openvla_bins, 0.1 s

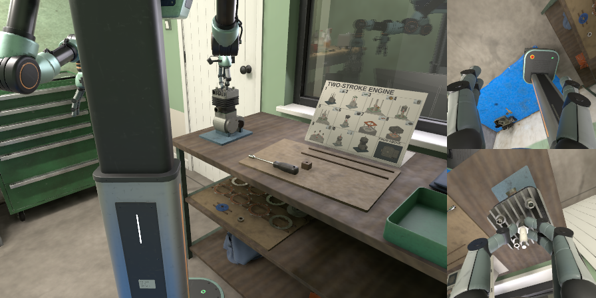R 9 -299 1415, 2 91 41, -31 -38 87, 12, tips 0 -15 144, 12 13 146, -12 15 145. L -474 -138 1106, 3 92 39, 100 -2 -3, 126, tips 0 75 145, 12 -74 147, -12 -74 147. Base. Camera 540, -2 -92 -40

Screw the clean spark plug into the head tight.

128 128 128 127 87 110 24 128 128 128 128 129 128 128 128 129 128 128 128 128 128 128 255 128 128 128 128 128 128 128 128 128 128 128 128
